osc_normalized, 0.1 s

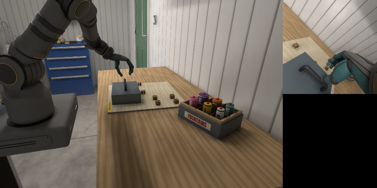R 412 251 136, 21 -2 -98, 97 -9 21, 31, tips 12 17 104, 18 60 105, 4 61 105. Base. Camera 304 -577 370, 20 90 -39, 97 -23 -1

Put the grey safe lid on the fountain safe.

[-0.004, 0.005, -0.001, 0.000, 0.000, 0.000, 0.24, 0.000, 0.000, 0.000, 0.000, 0.000, 0.000, 0.000, 0.000, 0.000, 0.000, 0.000, 0.000]
